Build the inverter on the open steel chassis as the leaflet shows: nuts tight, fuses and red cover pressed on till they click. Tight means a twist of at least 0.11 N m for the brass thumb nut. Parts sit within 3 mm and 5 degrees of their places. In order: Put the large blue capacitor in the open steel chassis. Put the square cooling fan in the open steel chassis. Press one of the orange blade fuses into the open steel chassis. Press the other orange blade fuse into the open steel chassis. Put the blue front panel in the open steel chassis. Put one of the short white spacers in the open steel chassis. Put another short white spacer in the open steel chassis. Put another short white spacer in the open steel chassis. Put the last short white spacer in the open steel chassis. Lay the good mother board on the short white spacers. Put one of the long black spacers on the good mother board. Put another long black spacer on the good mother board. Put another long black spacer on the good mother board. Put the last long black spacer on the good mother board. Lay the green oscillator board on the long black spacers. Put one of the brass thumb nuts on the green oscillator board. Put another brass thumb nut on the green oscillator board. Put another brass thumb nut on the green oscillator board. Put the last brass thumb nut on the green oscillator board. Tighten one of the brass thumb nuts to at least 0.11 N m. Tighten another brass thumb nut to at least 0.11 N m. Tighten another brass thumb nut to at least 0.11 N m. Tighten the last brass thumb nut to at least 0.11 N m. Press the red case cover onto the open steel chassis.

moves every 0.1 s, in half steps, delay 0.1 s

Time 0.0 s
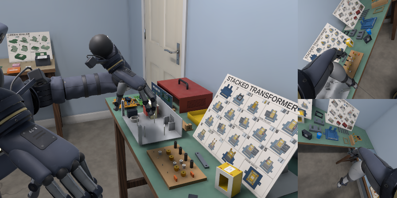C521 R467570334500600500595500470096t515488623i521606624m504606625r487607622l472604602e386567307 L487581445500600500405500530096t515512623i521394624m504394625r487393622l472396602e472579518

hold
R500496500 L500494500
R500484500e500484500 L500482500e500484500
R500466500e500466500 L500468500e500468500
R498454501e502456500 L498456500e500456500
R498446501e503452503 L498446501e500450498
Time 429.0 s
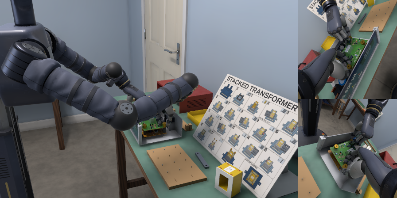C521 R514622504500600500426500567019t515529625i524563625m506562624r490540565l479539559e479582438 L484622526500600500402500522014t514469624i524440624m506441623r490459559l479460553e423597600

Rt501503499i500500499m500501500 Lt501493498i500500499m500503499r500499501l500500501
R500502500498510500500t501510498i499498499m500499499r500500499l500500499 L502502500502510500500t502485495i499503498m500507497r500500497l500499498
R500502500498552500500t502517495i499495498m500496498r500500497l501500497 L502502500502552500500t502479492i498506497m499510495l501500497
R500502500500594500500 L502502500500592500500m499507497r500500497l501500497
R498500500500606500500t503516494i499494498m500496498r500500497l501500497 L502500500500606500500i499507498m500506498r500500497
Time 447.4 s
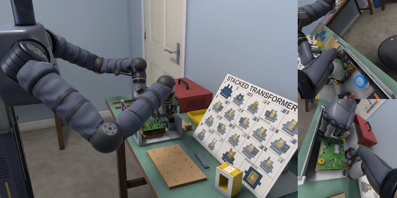C521 R514621504501600499504501600022t514528624i524564625m506565625r490541563l479539557e470588418 L485621526500600501486499599012t508466622i523435626m505443623r490457556l478459551e430585605

R496502501501412502500r500500502l500500502 L498500500499426498500t504503502i501500500m500495502r500502504l500501503
R490506498500454502500i501497499 L497502497499462498500t505504502i501500499m501494502r500503505
R488510491 L497504497r500501506l501501505
hold
Ri503498500 Lr500500502l501501503
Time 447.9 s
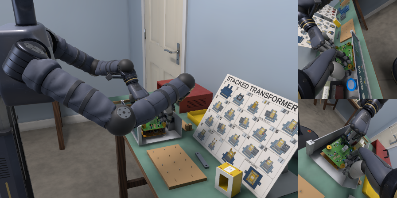C521 R516621506501600502447499585020t515529624i521565625m506564625r490540566l479539560e477583430 L485622527500600500439500579018t513469624i524436625m506437625r490460561l478460555e424589608

Ri504498500 Lr500500501
Ll500500501
Ri504498500 Lr500500501
hold
L497498495m499499500
Ri504497500
hold
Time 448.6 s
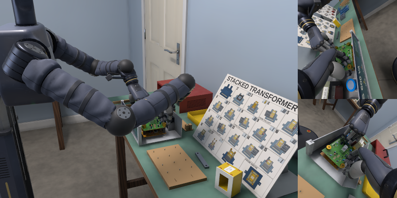C521 R516621506501600502448499585020t515529624i522565626m506564625r490540566l479539560e477583430 L485622526500600500439500579019t513470624i524435625m506437625r490459564l479461558e424589608

L497498497m500499501
Ri504497499
hold
R490504489
R491500494i504498499
R491494494
R490486489 L497498497m501499501
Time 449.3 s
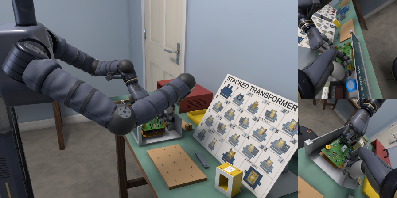C521 R516621506500600501447499585019t515529624i525562625m506564625r490540566l479539560e478583431 L485622526500600500439500579019t513470624i524435625m506437625r490459564l479461558e424589608

R492484490i499501501
R494490492i498502501 Lt501500500m500500499
Ri497502501
Ri498501500
hold
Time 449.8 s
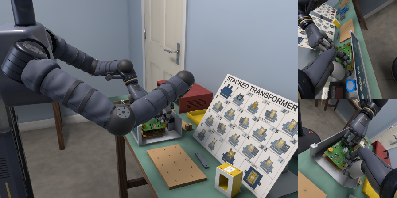C521 R514618504500600500447500585020t515529624i524564626m506564625r490540566l479539560e478582429 L485622526500600500439500579020t514470624i524435625m506436625r490459564l479461558e424589608

R499498498
hold
R500502500500498500500
R500508502500492500500 L498500500
R498514501500484500500
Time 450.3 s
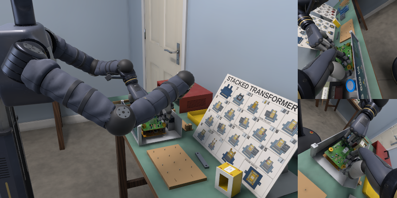C521 R514618504500600500445500584020t515529624i524564625m506564625r490540566l479539560e478582429 L484622526500600500439500579020t514470624i524435625m506436625r490459564l479461558e424589608

R498516500500486500500
R498516500
R500512500 L498498500l500500501
R500504500 Lr500500501
hold
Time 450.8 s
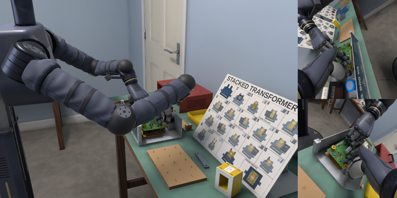C521 R514622504500600500439500579020t515529624i524564625m506564625r490540566l479539560e478583432 L484622526500600500439500579020t514470624i524435625m506436625r490459565l478461559e424589608

Lt501500500
hold
hold
L502502500
R500500498 L501502502m500500501r500500501
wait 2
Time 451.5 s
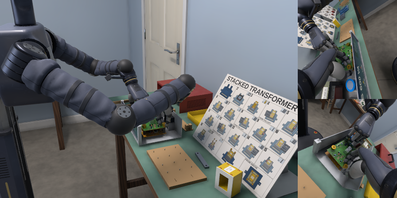C521 R514622504500600500439500579020t515529624i524564625m506564625r490540566l479539560e478583431 L484622526500600500439500579020t515470624i524435625m506436625r490459566l478461559e424589608

R500500500
hold
Rt500505500i500495500m500495500 Lt500496500i500504500m500506500
R500502500500498500500 L500502500500498500500
R500502500500496500500t500505500i500495500m500495500 L500502500500496500500t500496500i500504500m500506499
R500500502500494500500t500499500i500495500m500495500 L500502500500494500500t500501500i500504500m500506499
R500500502i500495500m500495500 Li500504500m500501500
R500500502500502500500i500499500m500495500 L500500500500500500500i500505500
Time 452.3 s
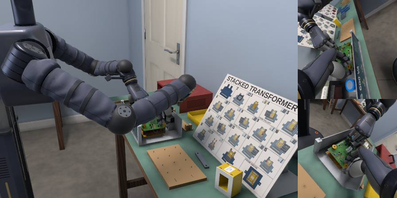C521 R514622504500600500437500578012t515531625i524559626m506558625r490540566l479539560e478582432 L484622526500600500437500578013t515469625i524440625m506442626r490459566l478461559e423589608

R500502500500522500500t500506499i499498499m500499499 L500500502500522500500t501492498i499502499m500503498r500500499
R500502498498562500500t501515496i499494498m500497498r500500498l500500498 L498502501502564500500t501485496i499505498m500507497r500500497l501500498
R500500498498592500500t502519494i498491497m500495496r500500497l501500497 L500502502502592500500t502482495i498508497m500509496
R500500498500602498500t504519494i498491497m499492496 L500500500500602500500t501483494i498510496m499510495r500500497l501499497
R498500500502584499500t506520493i498490496m499490495r500500497l501501497 L498498500498584501500t499482493i498512495r500500497
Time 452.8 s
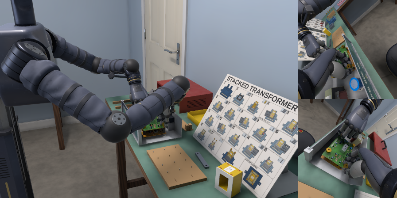C521 R514622504500600499473501596009t512533624i524556626m506557625r490540565l479539558e473586424 L484622526500600501473499596008t517465624i524441626m506444625r490459564l479461558e428585607

R498498501502542499500t508521492i497489495m499490495r500500497 L498498500498544501500t495488496i498509497m500505498r500500497l500500498
R500498502502512500500t508515496i498492497m500492497l500500498 Lt494488496i498509497m501503499r500500497l500500498
Rt508515495r499500497l500500498 Lt493485494i498510496m501504498r500500497l500500498
Rt508518494i498492497m500491496l500500498 L496498499t493483493i498512495m500505497l500499498
R500498502500506500500t508522492i497490496m499489495r500501497l500501498 L496498499500506500500t492482493i498513495m500506497r500499497l500499498
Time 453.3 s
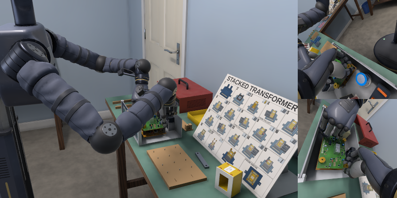C521 R514622504500600500512500599008t512533624i524555625m506556625r490540560l479540554e469589417 L485622526500600500511500599007t520465624i523440626m506446624r490459560l479460554e434583603

R500498502500520500500l500501498 L496498499500520500500l500499498
R500498500500530498500r500501498 L496498499500532498500t491482493
R500498500500534498500t509522492m500490495l500501499 L496498501500536498500i498512496m500505498r499499499l500499499
R500498500500528500500 L496498501500528500500
R500498500500514500500r500501499l500501499 L496498499500514500500t490483493m500505497r499499499
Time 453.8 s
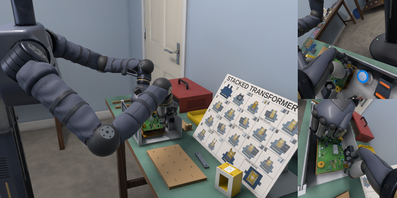C521 R514622504500600500531500595007t512534624i524555625m505556625r490541557l478541552e467590415 L485622526501600500531500595007t520465624i523440625m506446624r490458557l478458551e437582600

hold
R500498500498502500500
Lt489482493r500499500
hold
R500498500500502500500t506512497i499495498m500494497 L496498501502502500500t493490497i499507498m500502499
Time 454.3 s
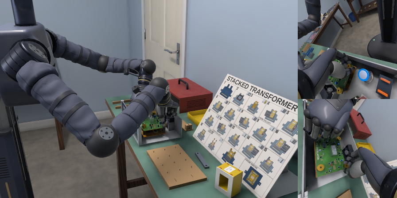C521 R514622504500600500537500593007t512534624i524555625m506557625r490542556l478542551e466591415 L485622526500600500536500593007t520465624i523440626m505446624r490458556l478458551e438581599

R500496500500506500500t501501500i500499500m500499500 L496496501502506500500t501499500i500501500m500501500r500501500
R500496500500506500500t500499500i500501500m500501500 L496494501500508500500t509502500i500499500m500498500
R500494500t500498500i499503500m500502500 Lt507503500i500498500m500497500
R498494500t500497499i500503499m500504499 L496494501t504503500i500497500m500495500
R498490500500498498500t501496500i500506500m500506500r500499502l500499501 L496494501502496500500t501503500i500497500
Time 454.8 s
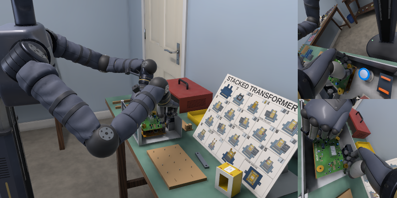C521 R514622504499600500540500592012t512531624i524558626m506558626r490542556l478542551e466591415 L485622526500600500540500592011t518468624i523438626m505445624r490458556l478458551e439581598

R498490500500478500500t502497500i500506500m500505500r500500504l500498504 L498496501502478499500m500498500
R500492502498442500500t502500500r500499503l501497504 L500496500500444498500t500499500
R500496502498416500500i499501500r500499506l501499505 L500498502500418500500t500499500
R500498502500408500500t501501500 L500500502500408500500m500498500r500500501l500500501
R500498502502406500500r500500504l500500503 L500500500498408500500t499500500m500497500r500500502
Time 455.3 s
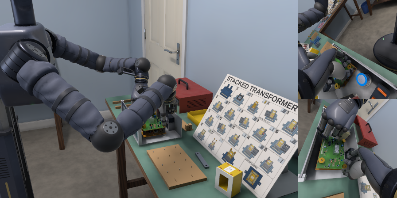C521 R514620504500600499502501600021t514529624i524565625m506564625r490541561l479539555e471587418 L484621526500600501504499600017t520469624i523435626m505441625r490458556l478458551e433583604

R500500500500404500500 L500498498499410498500l500501501
R500500500500424500500r500500502l500500502 L500500498500426498500t498501500i500501499m501498500r500501504l501502503
R500502500500462500500 L500502500500462500500t497501500m501498500r500501504l501502505
R500506500 L498504500r500500504
R500510498 L499504498t498501500r500499503l500500503
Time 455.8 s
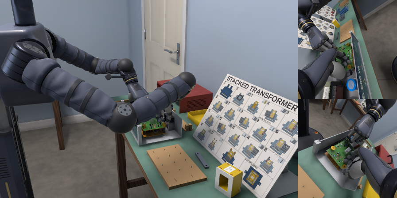C521 R514620504500600500437500578020t515529624i523564625m506564625r490540566l479539559e479581432 L484621526500600500439500580018t518470624i523436625m506437625r490459561l478460555e424587609

R500512500 L500504498500500500500r500500502l500500502
L500502500r500500502
hold
Lr500500502l501500501
Lr500501501
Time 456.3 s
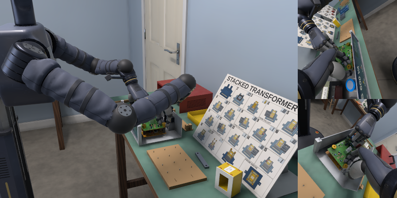C521 R514622504500600500437500577020t515529624i523564625m506564625r490540566l479540559e478582432 L484622526500600500439500579020t516471624i523436625m506436625r490459565l478460558e424587609

R500500498500498500500t500504500i500495500m500495500 L500500500t499496500i500504500m500504500r500501501l500501501
R500502498500496500500 L500502500500498500500l500501501
R500502500500496500500t500504500i500495500m500495500 L500502500500496500500i500504500m500504500
R500500502500496500500t500499500i500495500m500495500 L500500500500494500500t500502500i500504500m500504500
Ri500495500m500495500 L500500500i500504500m500504500
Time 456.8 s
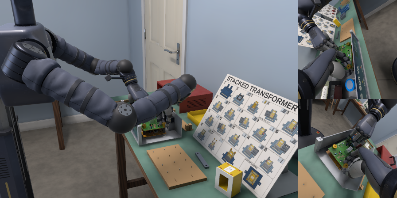C521 R514622504500600500435500576013t515531624i524559626m506559625r490540566l479540559e478582433 L484622526500600500437500578013t515468624i523440625m506440625r490460566l479461560e424587609

Ri500500499m500495500 L500500500500502500500i501500500m500502500
R500500500500522500500 L500502500500522500500t501492499i499503499m500502499r500500499l500500499
R500502498500560500500t501509498i499494498m500497498r500500499 L500502502500560500500t501484496i499506498m500506497r500500497l501500497
R500502498500588500500t501514496i499491498m500496497r500500497l500500497 L498500501500588500500t502478493i498510496m500509495
R501500496500600500500t502515496i498491498m500495497l501500497 L498500500500600500500t501481493i498511495r500500497l501499497
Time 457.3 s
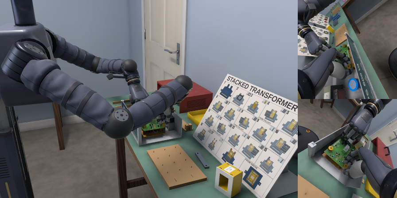C521 R514622504500600500460501591010t514531624i524557625m506555626r490540565l479540559e476584428 L484622527500600500463500593010t516466624i524440626m506442625r490460564l479461558e426585609

R499498498502586500500t504516495i498491497m500493496r500500497 L499498498500586500500t501482493i497513495m499509496r500500497l501499497
R498498500502546500500t506517495i497490497m499491496r500500497l501501498 L499498498498548501500t499483494
Rt508518494i497488496m499491495l500500498 Lt496482494m500506498r500500497l500500498
Rt509519493i497488495r499500497l500500498 Lt495482493m501504498l500500498
R498498500500502500500t510519493r499500497l500500498 Lr500499497l500500498
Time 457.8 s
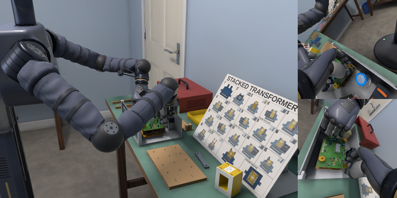C521 R515622504500600500507500600006t510533623i524556626m505553624r491540561l479540555e470588417 L485622526500600499512501599007t520465624i523441625m505446624r490460560l479460554e434582604

Rl500501498
Rm500493497r500501497l500501498 Lt494482493r500499498l500499498
R496498501500506498500 L496498499500506498500
R496498501500518500500t511519494i497487495l500501498 L496498499500518498500t493482493r500499499
R496498499500530500500 L496498499502530500500
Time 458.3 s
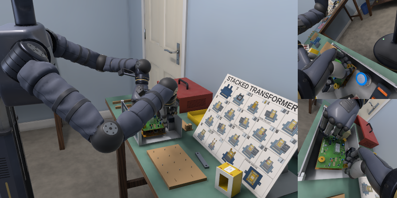C521 R515622504500600500512500599006t510534623i524556625m506553624r490541557l478541552e469588417 L485622526500600500515500599007t520465624i523441625m506446624r490459557l479459551e434582603

R496498499500534500500t512519493m500493496r500502499 L496498499500534500500
R496498499500530500500 L496498499500530500500t491482493m500504498r499499499l500499500
Rt514519493
hold
R496498501498502500500 Lt489482493i499514495m500502499r500499500
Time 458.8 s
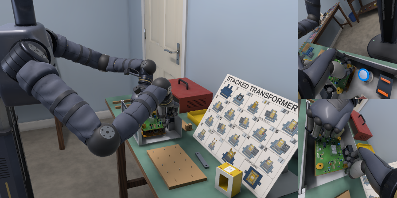C521 R515622504500600501533500595006t510534623i524556626m506554625r490543556l478542551e467590415 L485622526500600500536500593007t520465624i523440626m506447624r490458556l478458551e439580599

hold
Rt515520493i497486494m499492496
R496498501500502498500t509512497i498492497m500495498 L496496501500504498500t494489496i498508497m500501499
R496496501500506498500t501502500i499499500m500499500 L494496501500506498500t509500501i499501500m500499500
R496496501500508500500t499499500i499501500m500502500 L495494503500506500500t511506502i499498500m500498500
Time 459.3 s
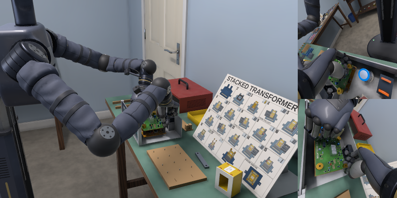C521 R515622504500600500534500594007t511533624i525557626m506554625r490543556l478542551e467590415 L485622526500600500538500593001t506460622i524441625m505448623r490457556l478458551e439580599

R496496501t500498500i500502500m500503500 Lt511506502i500497500m500496501
R496494501t501497499i500503499m500504499 L494494501t509505500i500497499m500495500
R496490499500498500500t502495500i500508500m500508500r500499501l500499501 L494494501502498499500t504504500i500496500m500495500
R498490500500496500500t503495500i500507500m500508500r500499502 L496492501502496499500t503503500i500497500m500496500
R500490500500494500500t503498501i500504500r500498506l500499504 L498488501500494500500t501501500i500496501m500498500
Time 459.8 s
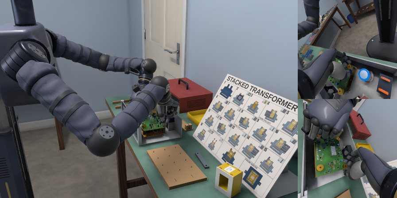C521 R514621504500600500536500593019t511528623i524563626m506562625r490542556l478541551e467590415 L484621526500600500539500592016t519470624i523437625m505441624r490457556l478458551e439580599

R500490500t503501501r500499504l501499503 L498486501
Rm500500501l501499506 Lt500499500i500497501m500501500
Rr500498503 L500498500i500498500m500501500
Rt501501500r500498503l500499504
Rr500499503l500500502
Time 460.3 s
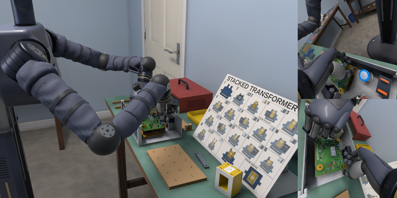C521 R514619504500600500534500594022t514528625i524565626m506565626r490540563l479540558e468589415 L484619526500600500537500593018t520470624i523434626m505441624r490457556l478458551e439579600

R500500500500486500500 L500500500500486500500i501499500
R500500500498452500500r500501501 L500500498502452500500
R498500501498424500500r500501501 L500500500502422500500t499500500m500499500r500501500
R500500502500412500500r500501501 L500502502500412498500t497501500i500502500m500496501r500501502l500500503
R500500502502408500500 L500502502499410498500t496501500m501495501r500503504l500501504
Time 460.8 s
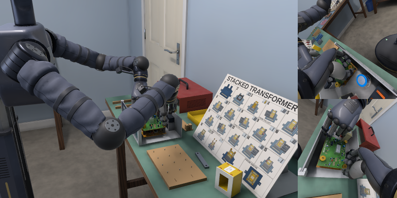C521 R514619504500600499493501600022t515529624i524565626m506565626r490540565l478539559e471587418 L484619526500600501496499600018t519470624i524433626m505440624r490457556l478458551e434581605

R500500500502408500500 L500502500498408500500r500502506l501502506
R500502500500424500500 L500502498498422500500r500500504
R500504500500460500500 L500504498500458500500t499501500m500499500r500500503l500500502
R500506500500488500500 L500506500r500500502l500500502
R500510498 L499510498r500500502
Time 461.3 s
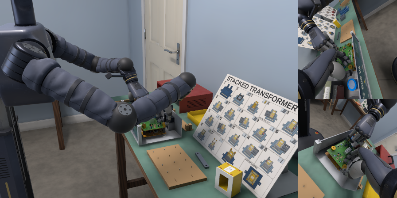C521 R514620504500600500437500577022t515529624i524565626m506565626r490540566l478539559e479581432 L485620526500600500439500579021t516471624i524435626m506436625r490459563l478460557e425585610

R500510498 L499510498r500500502l501501502
R500506500 L500506500r500500502
hold
hold
R500500500
hold
